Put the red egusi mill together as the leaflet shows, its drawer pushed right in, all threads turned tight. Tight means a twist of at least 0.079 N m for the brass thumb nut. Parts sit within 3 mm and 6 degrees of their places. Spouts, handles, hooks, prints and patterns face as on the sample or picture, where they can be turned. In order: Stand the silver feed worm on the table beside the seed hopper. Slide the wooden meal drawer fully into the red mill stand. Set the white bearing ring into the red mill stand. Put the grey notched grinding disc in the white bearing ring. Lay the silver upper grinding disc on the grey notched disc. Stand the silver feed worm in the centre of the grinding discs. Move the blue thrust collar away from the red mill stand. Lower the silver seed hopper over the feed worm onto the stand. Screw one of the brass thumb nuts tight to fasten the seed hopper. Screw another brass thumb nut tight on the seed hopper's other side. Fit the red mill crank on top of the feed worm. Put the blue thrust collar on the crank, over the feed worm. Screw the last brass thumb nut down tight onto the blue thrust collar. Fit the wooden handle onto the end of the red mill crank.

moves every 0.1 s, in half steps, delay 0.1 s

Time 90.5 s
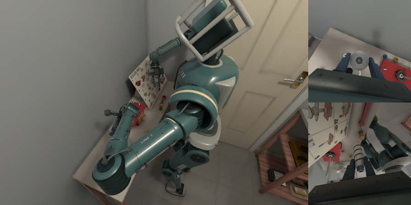C544 R505662457509582443599501516026e566596518 L444666366445582512521500598053e472605286

L520480565502536500500e480488529
L524480564502536500500e482490527
L526482564500536500500e480494529
L530482565500538500500e480490536
L530484567500536500500
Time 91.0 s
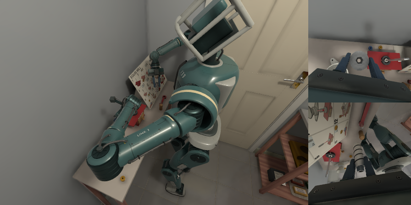C544 R505662457509582443599501516026e565596518 L450661384452582531554500584053e466602293

L529486569500536500500
L528486572500536500500
L527488576500536500500
L526490582502536500500
L525492589502536500500
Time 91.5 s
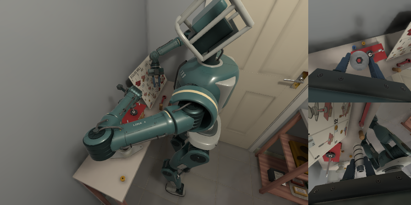C544 R505662457509582443599501516026e565595518 L458657404466583545579500561053e460600306

L523496589500534500500
L518504574500526500500
L512512551502516500500
L509512529502508500500
L505506513
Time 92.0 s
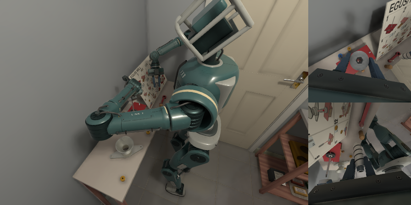C544 R505662457509582443599501516026e565595518 L463659423478582552592499540053e456600323

L501502504500502500500
L500500500
hold
hold
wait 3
L502508500
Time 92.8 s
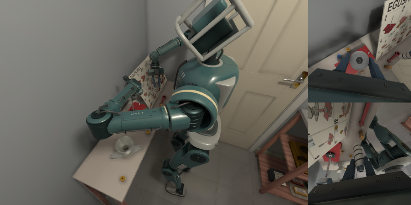C544 R505662457509582443599501516026e565595518 L463659424478582553592499539053e455601325

L502518500500498500500
L502524500
L500528500
L500538500
L500550500
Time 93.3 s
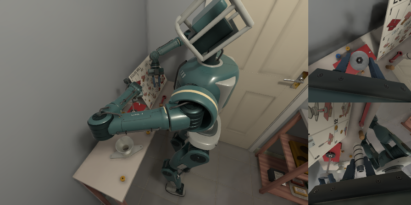C544 R505662457509582443599501516026e565595518 L463666424478582552592499540053e455604325

L500564500
L500572500
L501572498
L502564500
L500548500
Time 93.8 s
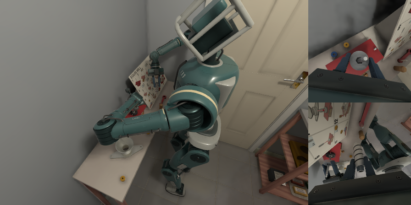C544 R505662457509582443599501516026e565595518 L463684424478582552592499540053e457614327

L500532500
L500522500
L500518500
L500510500
hold
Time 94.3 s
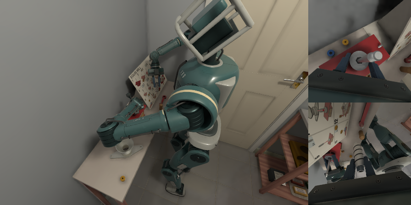C544 R505662457509582443599501516026e565595518 L463692425478582552592499540053e458620328

hold
L500502500500500500512
hold
hold
hold
L503492495
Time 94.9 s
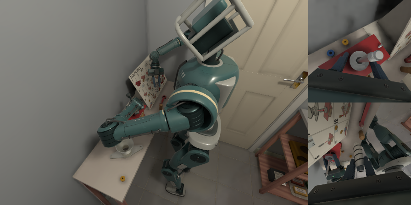C544 R505662457509582443599501516026e565595518 L463692425478582552592499540065e458620328

L507478486500498500500
L507468478498490500500
L508466475496478499500
L511472477495468497500
L509478479495464495500
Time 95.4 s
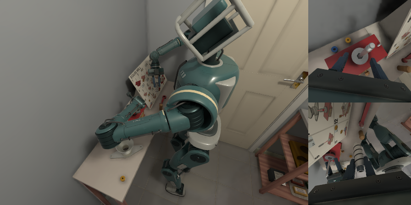C544 R505662457509582443599501516026e565595518 L465686420474583549588500547065e458618325

L510482481495464495500
L510484481495464495500
L508486482495462495500
L510488481495462495500
L508488484494464493500
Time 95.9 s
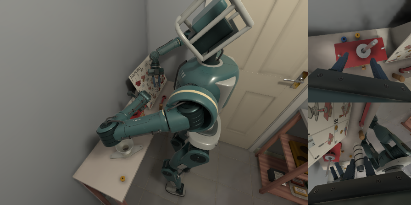C544 R505662457509582443599501516026e565595518 L467681415463587534566499575065e458620329

L508486484494464493500
L506486482496462493500
L504486483497464495500
L500486484497464495500
L497488486498462492500
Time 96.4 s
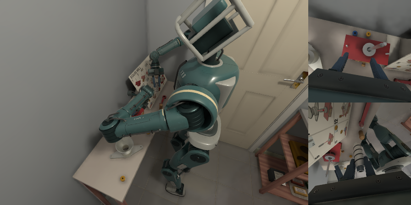C544 R505662457509582443599501516026e565595518 L469678410460590516537500593065e458622334

L493490487498464492488
L487492491498464492500
L486494493498464492500
L486496493501464494500
L485498496501464494500e500500508
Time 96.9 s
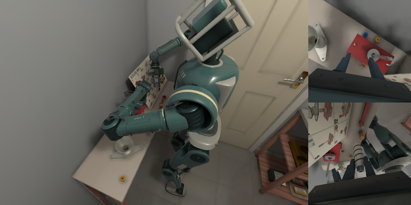C544 R505662457509582443599501516026e565595518 L467675407464593501502500600053e459624337

L483500498501464494500
L484500500502462493500e498494511
L485502499502464493500e496484507
L485502499502464493500e498490507
L486504501502462493500e501502506
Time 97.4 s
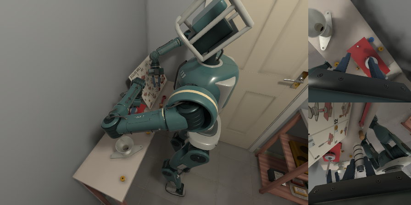C544 R505662457509582443599501516026e566595518 L462675406471595490467500595053e459622340

L488504501504462493500e503508505
L488504501504464493500e499494502
L486504501505464495500e495484503
L486504503505464495500
L486504503505464495500
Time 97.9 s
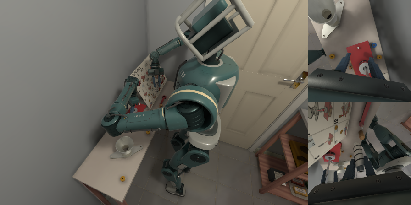C544 R505662457509582443599501516026e565596518 L458676407483597485434500575053e459621341

L486506503505464495500
L486506503505464497500
L488506503505464497500
L486506503507464496500
L485508506508464498500
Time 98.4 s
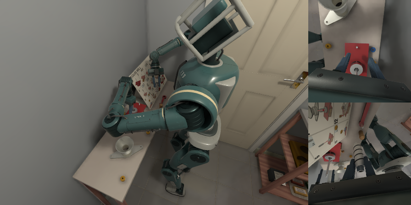C544 R505662457509582443599501516026e565596518 L455677408492599485414500551053e459624341

L487508505508464498500
L487508505508462498500
L486508503506464499500
L487508505506464499500
L485510506508464500500
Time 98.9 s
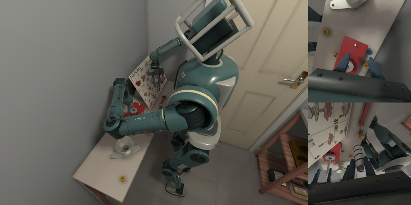C544 R505662457509582443599501516026e566596518 L451680409498600490402500517053e460627340

L485510506508464500500
L485510506508464500500
L485510506508464500500
L485510506507464502500
L485514506507464502500e501504496
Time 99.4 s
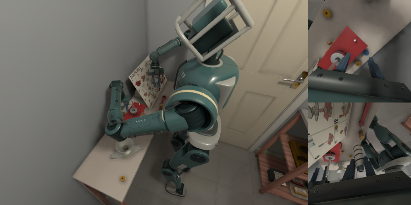C544 R505662457509582443599501516026e566596518 L447682411501600498402500482053e462630339

L485514506507464502500
L483514506507464502500
L485516506507464504500
L485516506507464504500
L485518506505464505500e513522501
